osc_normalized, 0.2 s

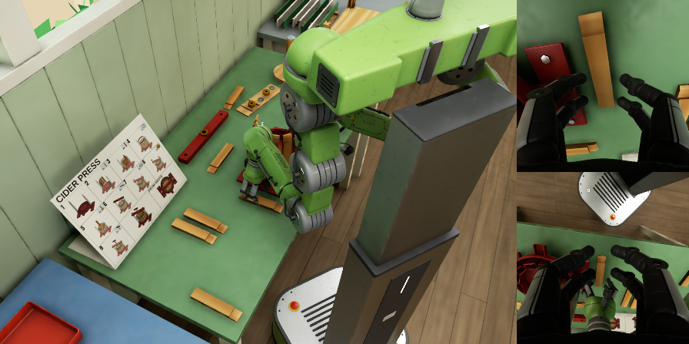R 203 63 228, 0 2 -100, -72 70 1, 21, tips 18 -18 147, 18 19 147, -18 19 147, -18 -19 146. L 351 194 54, 2 1 -100, -45 89 0, 43, tips 18 30 147, 18 -30 146, -18 -29 147, -18 30 146. Base. Camera -535 647 1228, 60 -31 -73, -46 -89 0

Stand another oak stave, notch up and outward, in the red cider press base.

[0.000, 0.000, 0.000, 0.000, 0.000, 0.000, 0.67, 0.000, 0.000, 0.000, 0.000, 0.000, 0.000, 0.000, 0.000, 0.000, 0.000, 0.000, 0.000, -0.052, -0.052, 0.002, 0.004, 0.016, 0.215, 0.32, 0.000, 0.000, 0.000, 0.000, 0.000, 0.000, 0.000, 0.000, 0.000, 0.000, 0.000, 0.000, 0.000, 0.000, 0.000]
